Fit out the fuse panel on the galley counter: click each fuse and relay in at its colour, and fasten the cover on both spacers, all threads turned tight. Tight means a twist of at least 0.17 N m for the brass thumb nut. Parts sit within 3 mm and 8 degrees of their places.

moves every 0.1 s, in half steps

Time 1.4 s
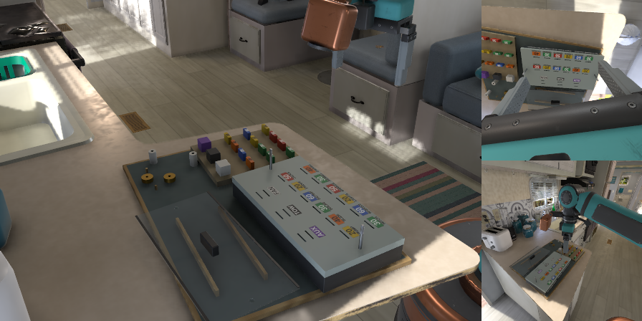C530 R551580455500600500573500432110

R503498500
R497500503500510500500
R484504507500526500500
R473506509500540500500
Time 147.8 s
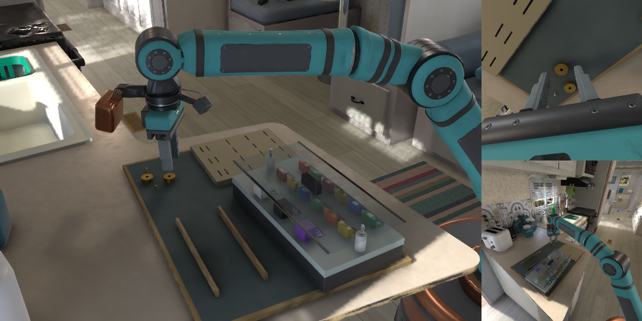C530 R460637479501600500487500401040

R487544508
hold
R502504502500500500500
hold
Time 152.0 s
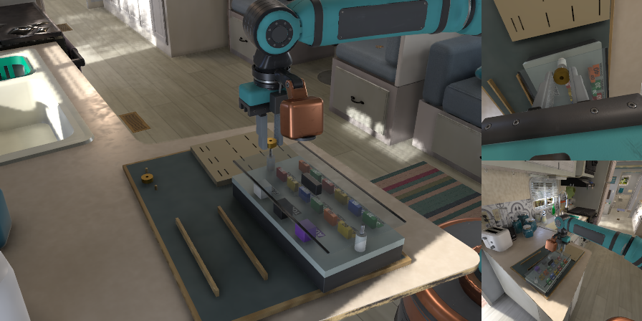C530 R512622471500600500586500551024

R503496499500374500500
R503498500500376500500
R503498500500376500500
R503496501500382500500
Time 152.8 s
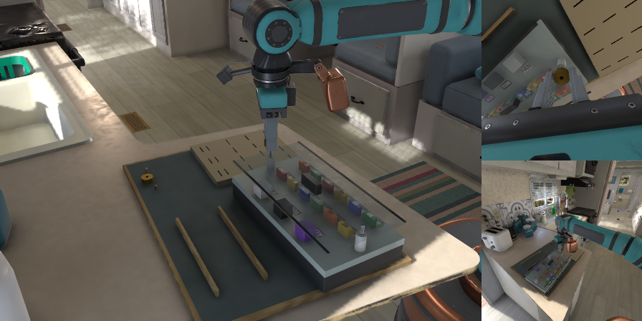C530 R512622471500600500493500600024

hold
hold
R504500500
R502502500
R502506498
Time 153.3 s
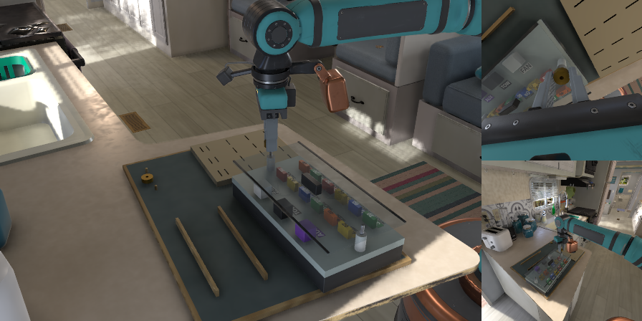C530 R512622471500600500493500600024

R502508498
R504514500
R504518500
R504520500
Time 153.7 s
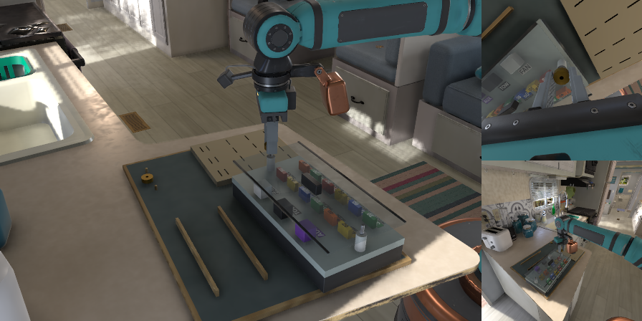C530 R512625471500600500493500600024

hold
hold
hold
R502500500500542500500
R502500500500586500500
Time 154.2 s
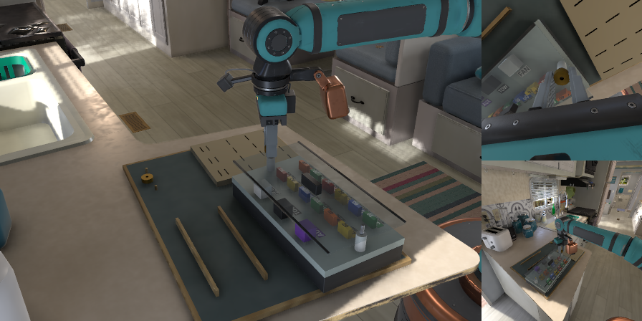C530 R512626471500600500497500600023

R502500500500622500500
R502500500500632502500
R502500499501636502500
R502500499501636502500
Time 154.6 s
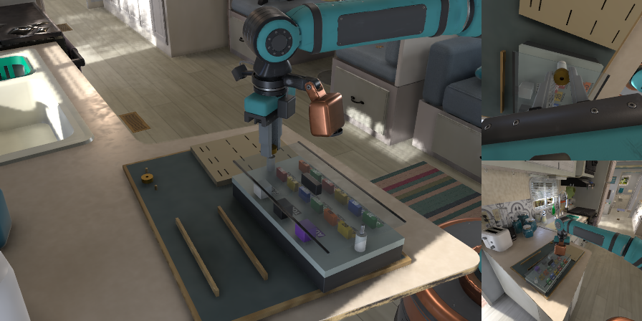C530 R512626471500600500564500577023

R502500499500636500500
R503500500500636500500
R503500499500636500500
R502500499499636502500
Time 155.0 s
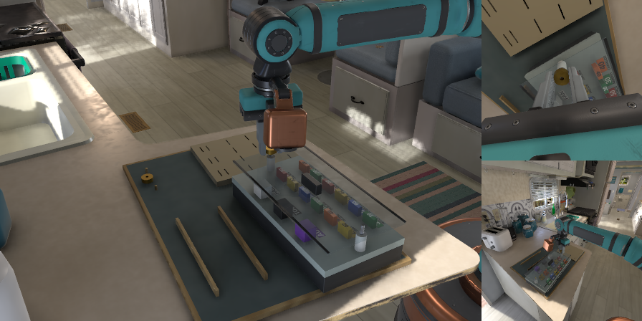C530 R512626471500600500598500519023

R502500498500636502500
R502502498500636502500
R502502499500636500500
R502502499500636500500
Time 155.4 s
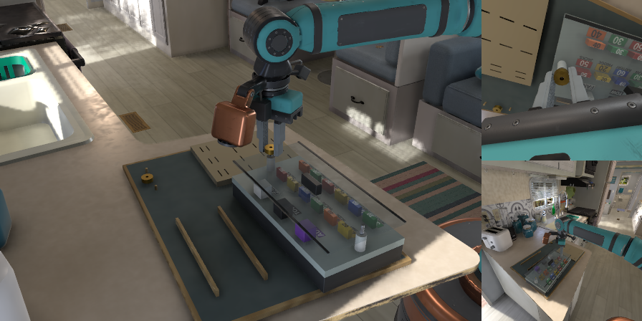C530 R512626471500600500577500437023

R502502499501636502500
R501502498502636501500
R501502498502636501500
R501502498500636500500
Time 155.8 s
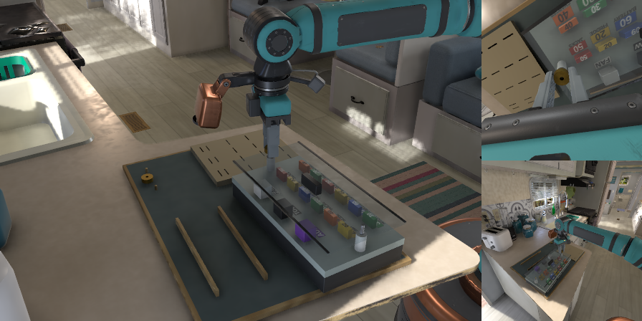C530 R512626471500600500510500401023

R502502498500636500500
R502502500500636500500
R502502499500636500500
R502502499500636500500
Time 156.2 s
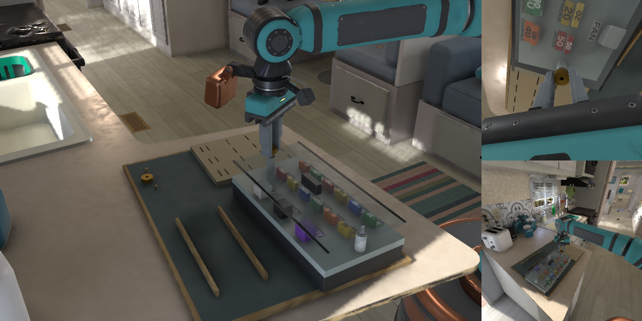C530 R512626471500600500437500422023

R502502499500636500500
R503502500500636500500
R503502499500636500500
R502502501500636500500
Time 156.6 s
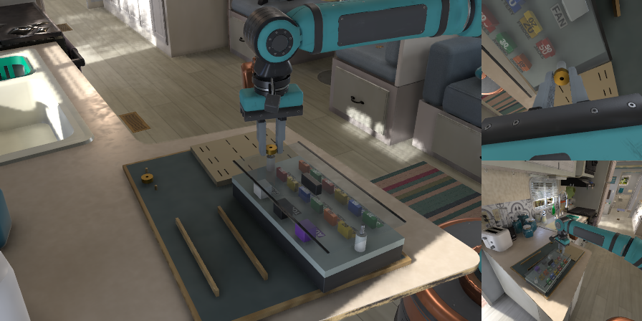C530 R512626471500600500402500479023

R502502500500636500500
R502502500500636500500
R502502499500636500500
R502502499500630500500
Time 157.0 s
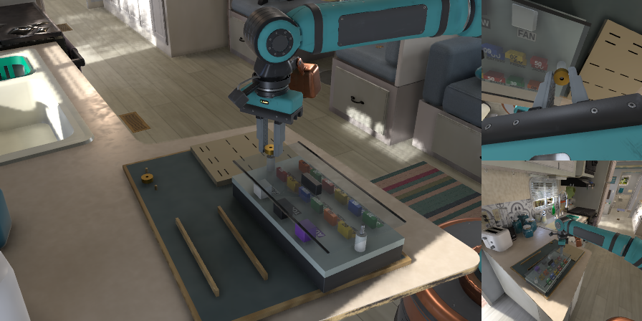C530 R512626471500600500422500562023

R503502500500592500500
R503502500500550500500
R503502499500518500500
hold
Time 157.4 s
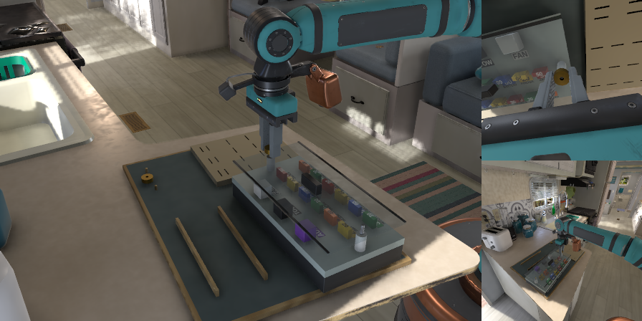C530 R512626471500600500452500588023

hold
hold
R503500499500500500510
R503500499500494500500
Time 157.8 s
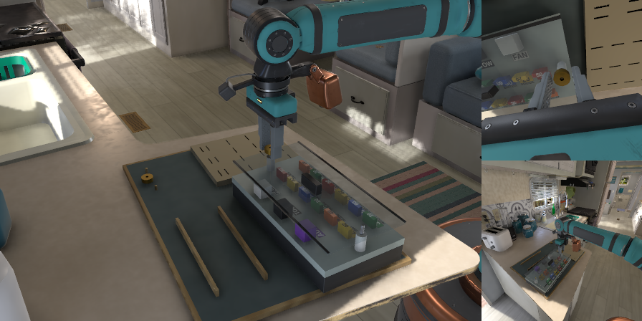C530 R512626471500600500453500588032

R503498499500458500500
R504494500500416500500
R503494502500382500500
R504496501500370500500
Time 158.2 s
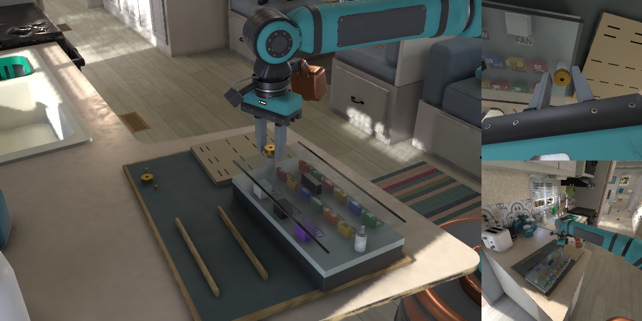C530 R512626471500600500424500565033

R503496500500366500500
R503496501500366500500
R502496499500366500500
R502496500500366502500
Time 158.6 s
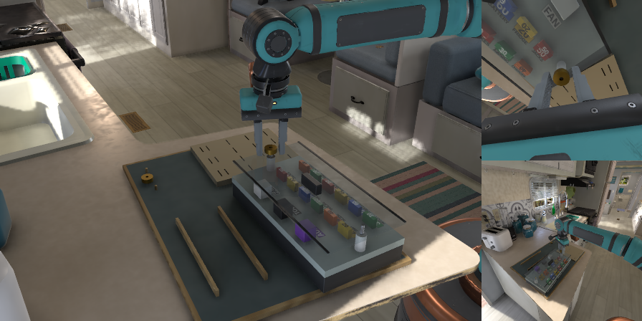C530 R512626471501600500400501493033

R504496500500366502500
R504496501499368502500
R504498500500368500500
R503498500500368500500
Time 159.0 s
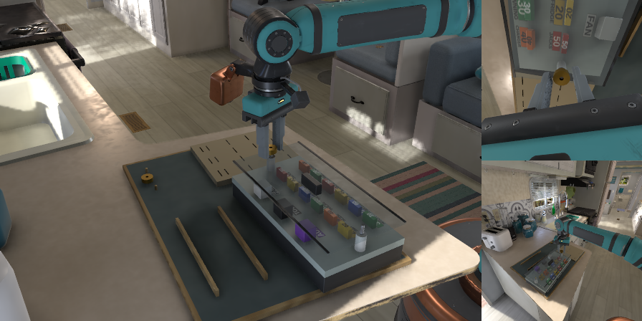C530 R512626471500600500441500419033

R503498500500366500500
R503496501498366501500
R503496501498366501500
R502496500500366500500
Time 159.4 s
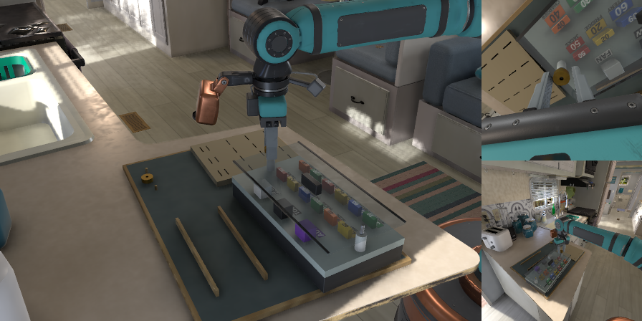C530 R512626471500600500505500400033

R502498500500366500500
R502498499500366500500
R504498502498366499500
R504496501500368500500
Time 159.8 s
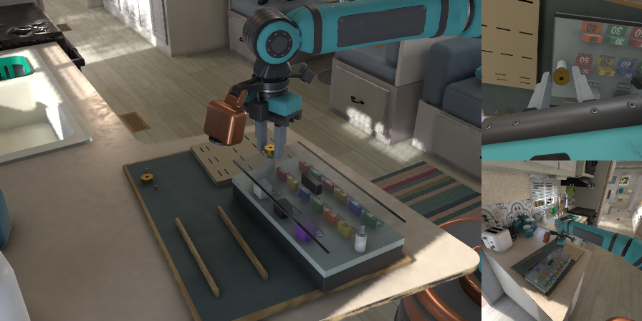C530 R512626471500600500580500440033

R503496500500368500500
R503496501500368500500
R502496499499366498500
R502498502500366498500
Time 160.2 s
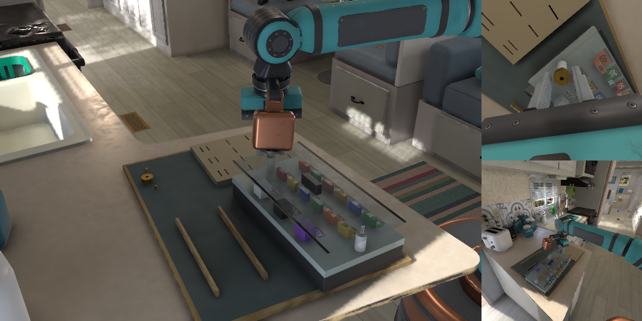C530 R512626471500600500599500512033

R502498500500366500500
R502498500500366500500
R504496500500366500500
R503496499500374500500
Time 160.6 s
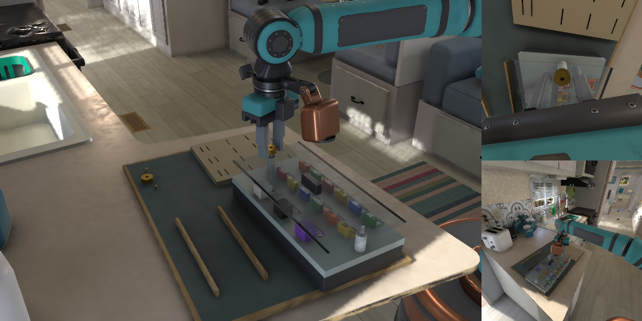C530 R512626471500600500570500572033

R503496500500410500500
R503496501500452500500
hold
hold
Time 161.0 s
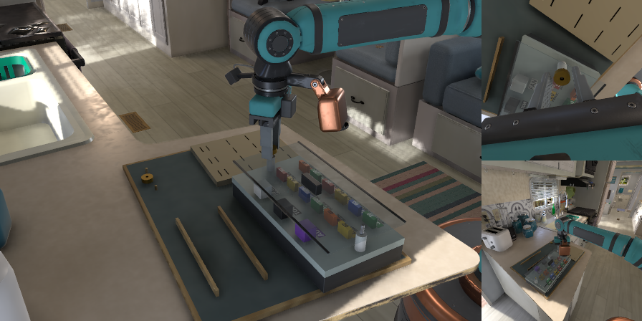C530 R512626471500600500536500593033

hold
R502498499500500500467
hold
hold
hold
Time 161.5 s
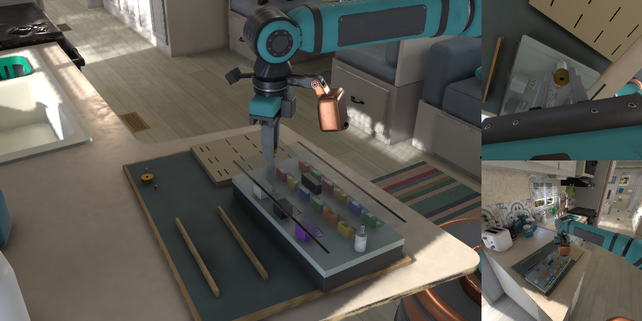C530 R512626471500600500536500593023

R502498499500508500500
R502498499500546500500
R502498499500592500500
R502498499500626500500
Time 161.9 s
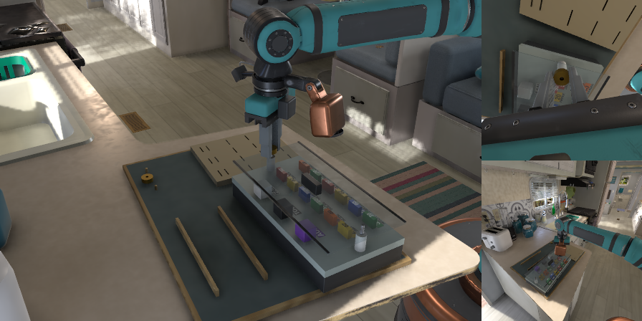C530 R512626471500600500555500584023

R503498501500640500500
R503498500500644500500
R503498499500644500500
R503498499500644500500
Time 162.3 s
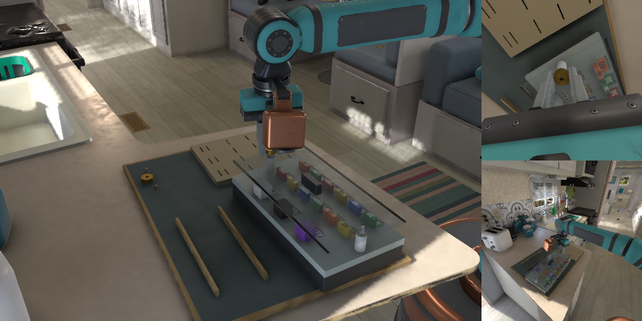C530 R512626471500600500600500507023

R502498498500644500500
R502498498500644500500
R502498500500644500500
R502498499500644500500
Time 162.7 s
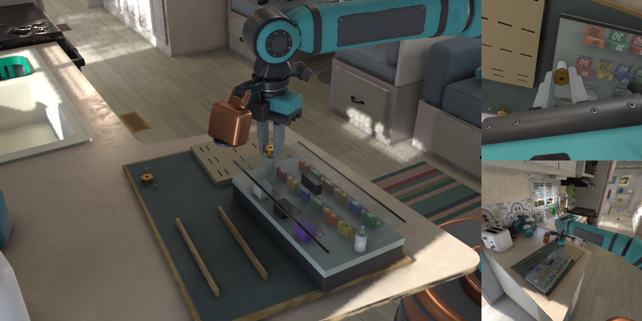C530 R512626471501600500572500431023

R502498499501644502500
R501498498502644501500
R503498499501644503500
R502498499499644502500
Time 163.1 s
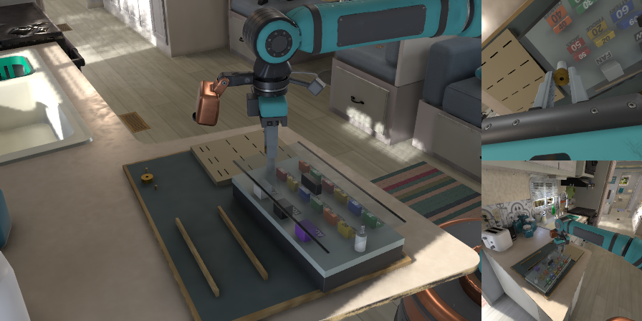C530 R512626471500600500497500400023

R502498500500644502500
R502498500500644500500
R502498499500644500500
R502498499500644500500
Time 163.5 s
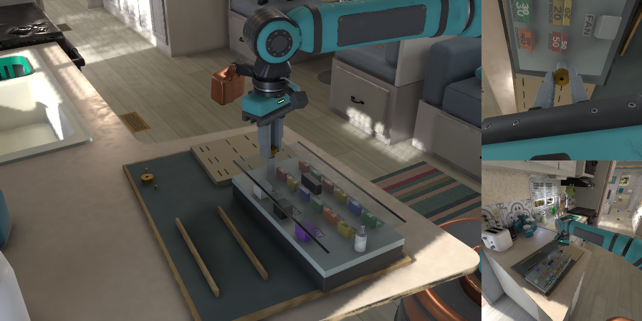C530 R512626471500600499424500435023

R503498500501644501500
R503498499502644501500
R502498501500644500500
R502498500500644500500
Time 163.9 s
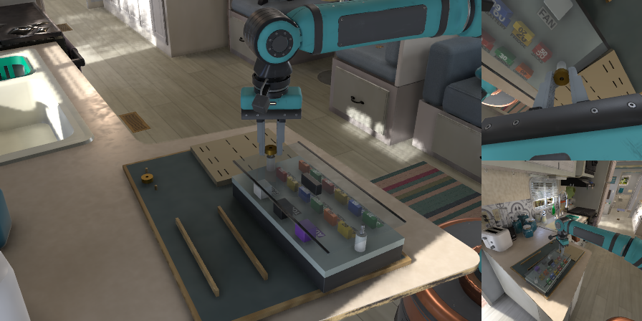C530 R512626471500600500401500513023

R502498500500644500500
R502498500500644500500
R502498499500636500500
R503498500500598500500
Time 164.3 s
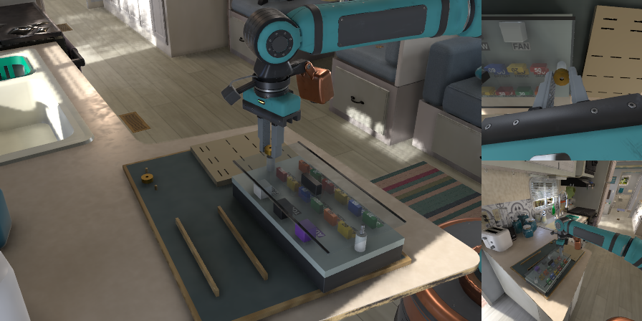C530 R512626471500600500441500581023

hold
hold
hold
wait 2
R503496499500500500510
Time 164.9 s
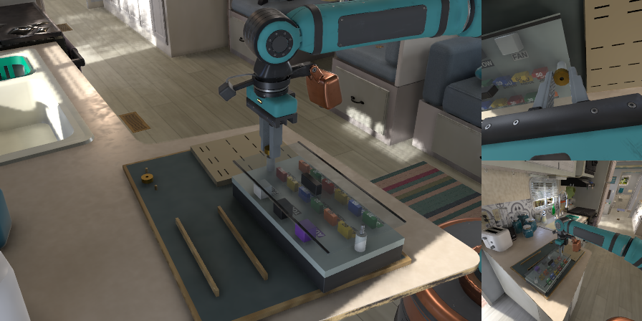C530 R512626471500600500453500588023

R503496499500492500500
R503494499500454500500
R504494500500410500500
R504496500500376500500
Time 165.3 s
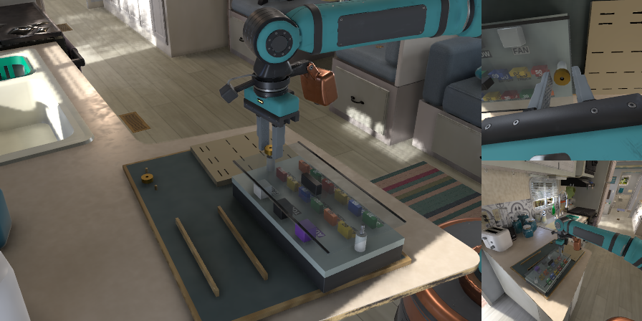C530 R512626471500600500435500576033

R503496500500360500500
R503498500500356500500
R502498499500356500500
R502498501501356502500
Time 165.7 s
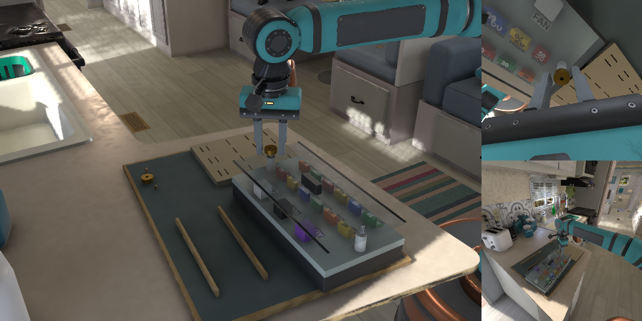C530 R512626471501600500401501516033

R502496500500356502500
R504496501500356502500
R504496500500356500500
R503496499500356500500
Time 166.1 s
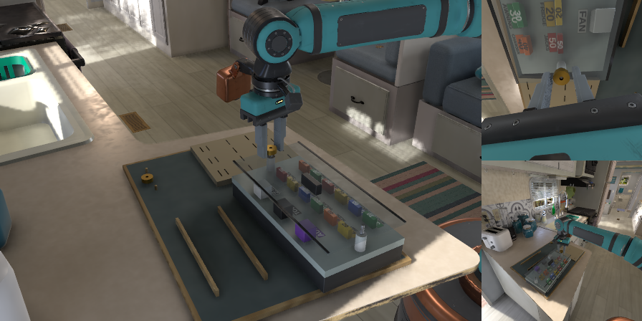C530 R512626471500600500429500429033

R503496500500356500500
R503498501498356501500
R503498501498356501500
R502498502498358500500
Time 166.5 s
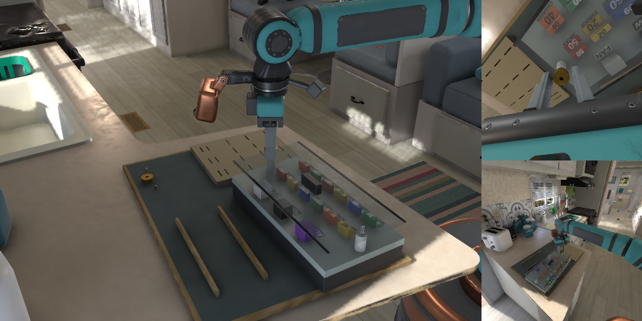C530 R512626471500600500505500400033

R502496500500358500500
R502496501500356500500
R503496499500356500500
R503496500500356500500
